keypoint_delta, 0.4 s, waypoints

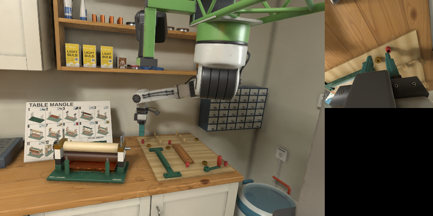R -97 431 1138, 0 100 0, -3 0 100, 34. Base. Camera 1423, 1 23 97, 100 -6 0

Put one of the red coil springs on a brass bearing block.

R506516531500500501500499501 B500500500
